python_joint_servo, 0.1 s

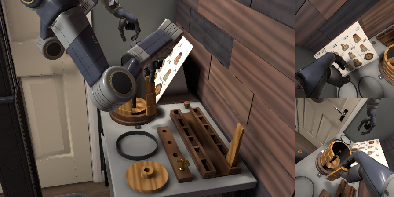R joints 41 44 -80 92 75 -76 -55, 401 -31 198, 0 2 -100, -12 99 2, 5, tips 14 37 124, 24 55 126, 6 57 125, -10 42 56, -22 42 51. L joints 35 -3 -14 130 9 -90 -13, 379 272 251, 0 0 -100, -100 -9 0, 24, tips 15 -27 125, 24 -66 126, 6 -66 125, -10 -40 66, -22 -39 60. Torso joints 789. Base. Camera 149 -1027 703, 21 84 -50, 97 -23 3
right.servo_j([0.711, 0.772, -1.394, 1.611, 1.305, -1.319, -0.955])
right.gripper.move(0.005)
right.move_thumb(0.014, 0.037, 0.124)
right.move_index(0.024, 0.055, 0.126)
right.move_middle(0.006, 0.057, 0.125)
right.move_ring(-0.010, 0.042, 0.056)
right.move_little(-0.022, 0.042, 0.051)
left.servo_j([0.603, -0.054, -0.245, 2.263, 0.151, -1.579, -0.226])
left.gripper.move(0.024)
left.move_thumb(0.015, -0.027, 0.125)
left.move_index(0.024, -0.066, 0.126)
left.move_middle(0.006, -0.066, 0.125)
left.move_ring(-0.010, -0.040, 0.066)
left.move_little(-0.022, -0.039, 0.060)
torso.move(0.789)
base.move(0.000, 0.000, 0.000)

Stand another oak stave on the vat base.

right.servo_j([0.661, 0.769, -1.367, 1.538, 1.410, -1.344, -1.115])
right.gripper.move(0.000)
right.move_thumb(0.017, 0.054, 0.118)
right.move_index(0.022, 0.046, 0.122)
right.move_middle(0.006, 0.051, 0.121)
right.move_ring(-0.011, 0.042, 0.057)
right.move_little(-0.021, 0.041, 0.052)
left.move_little(-0.021, -0.039, 0.059)
